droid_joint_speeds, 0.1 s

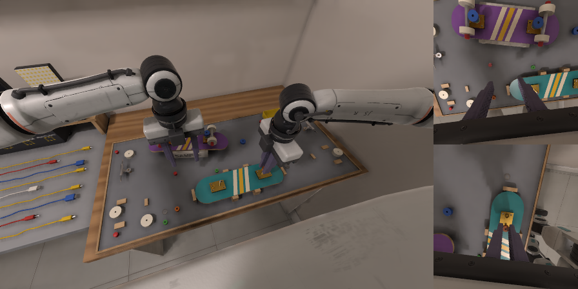R joints 79 64 -90 128 -100 85 -26, 350 -248 892, 0 0 -100, -100 0 0, 14. L joints 87 14 -88 95 87 -92 82, 419 0 946, 0 0 -100, 0 -100 0, 58. Torso joints 387. Base. Camera 142 -21 1349, 59 -17 -79, -28 -96 0

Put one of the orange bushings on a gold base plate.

[-0.02, -0.01, -0.01, -0.01, -0.03, -0.02, 0.00, 0.94, 0.00, 0.00, 0.00, 0.00, 0.00, 0.00, 0.00, 0.55, 0.000, 0.000, 0.000, 0.00]
